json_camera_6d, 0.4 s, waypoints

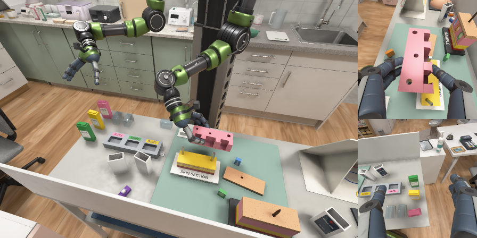R -420 -172 752, -21 96 -16, -97 -18 19, 126, tips 0 -75 146, 12 74 147, -12 74 147. L 90 57 649, 71 61 35, -25 68 -69, 51, tips 0 34 145, 12 -34 147, -12 -34 147. Base. Camera 660, 0 -71 -70
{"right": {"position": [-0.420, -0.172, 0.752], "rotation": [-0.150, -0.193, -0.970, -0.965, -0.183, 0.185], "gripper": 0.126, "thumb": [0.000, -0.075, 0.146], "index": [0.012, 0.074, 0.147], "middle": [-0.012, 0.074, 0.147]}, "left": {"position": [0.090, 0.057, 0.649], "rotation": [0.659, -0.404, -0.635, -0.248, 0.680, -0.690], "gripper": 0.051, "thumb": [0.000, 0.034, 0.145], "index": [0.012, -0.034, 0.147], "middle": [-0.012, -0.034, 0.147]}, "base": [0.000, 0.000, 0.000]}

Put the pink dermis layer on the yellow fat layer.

{"right": {"position": [-0.420, -0.172, 0.752], "rotation": [-0.149, -0.193, -0.970, -0.965, -0.184, 0.185], "gripper": 0.126, "thumb": [0.000, -0.075, 0.146], "index": [0.012, 0.074, 0.147], "middle": [-0.012, 0.074, 0.147]}, "left": {"position": [0.038, 0.091, 0.629], "rotation": [0.635, -0.410, -0.655, -0.239, 0.702, -0.671], "gripper": 0.036, "thumb": [0.000, 0.019, 0.141], "index": [0.012, -0.020, 0.144], "middle": [-0.012, -0.021, 0.145]}, "base": [0.000, 0.000, 0.000]}
